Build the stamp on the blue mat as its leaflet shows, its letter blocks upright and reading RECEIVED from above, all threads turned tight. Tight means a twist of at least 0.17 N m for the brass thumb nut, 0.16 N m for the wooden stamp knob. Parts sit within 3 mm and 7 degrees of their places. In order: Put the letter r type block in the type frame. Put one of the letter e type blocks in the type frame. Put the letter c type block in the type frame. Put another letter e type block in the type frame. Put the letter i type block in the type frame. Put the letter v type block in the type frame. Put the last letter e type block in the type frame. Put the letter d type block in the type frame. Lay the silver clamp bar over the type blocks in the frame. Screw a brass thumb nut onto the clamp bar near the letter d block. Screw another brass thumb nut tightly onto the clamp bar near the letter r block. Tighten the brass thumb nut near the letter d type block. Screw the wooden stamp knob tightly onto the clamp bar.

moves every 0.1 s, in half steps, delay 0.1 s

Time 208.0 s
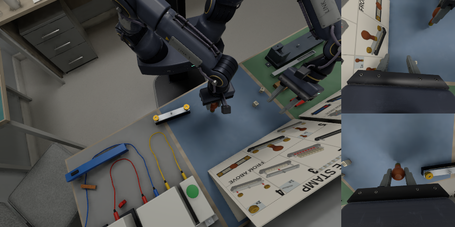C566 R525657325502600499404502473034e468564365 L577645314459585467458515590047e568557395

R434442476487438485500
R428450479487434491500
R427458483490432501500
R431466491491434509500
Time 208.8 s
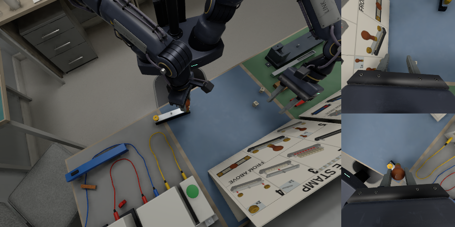C566 R496639320507599493469495405034e437555372 L577645314459585467458515590047e568557395

R427494519507434514500
R445508516509446511500
R469522510507462508500
R486522507504480504500
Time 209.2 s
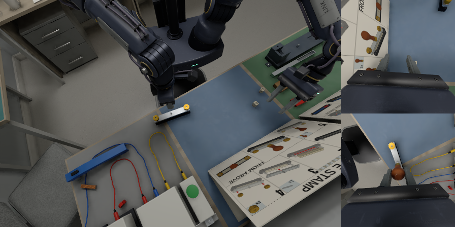C566 R483639323501600499512499401034e429554375 L576644314459585467458515590047e568557395

R496510504
R500502502500498500500
hold
hold
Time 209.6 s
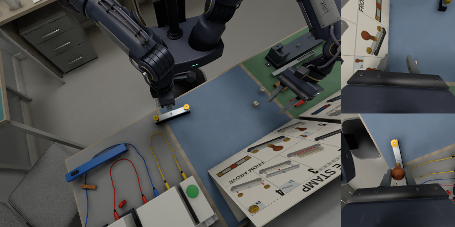C566 R482642323500600500518501402034e429555373 L577645314459585467458515590047e568557395

hold
R498518500498500500500
R498540500496500500500
R498550498496500500500
R498542498496500500500
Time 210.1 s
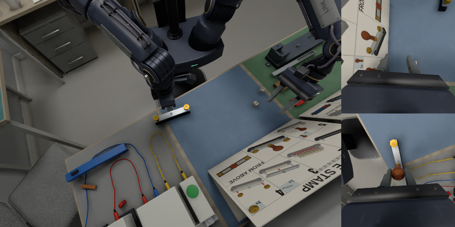C566 R482646323499600499518499402034e429556372 L577645314459585467458515590047e568557395

R498526500
hold
hold
hold
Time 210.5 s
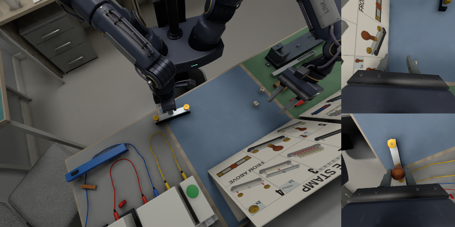C566 R482652323499600497518498402034e430557370 L577645314459585467458515590047e568557395

hold
R498502504
R498504504
R498504502500502502500
R498504500
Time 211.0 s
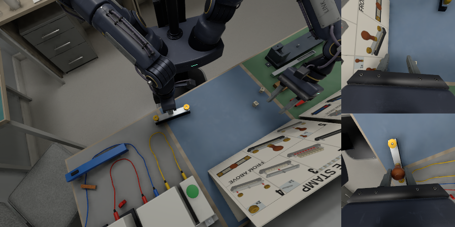C566 R482653323499600498518498402034e430557370 L577645314459585467458515590047e568557395

R500506502500500500500
R498506502
R498504502
R498502502
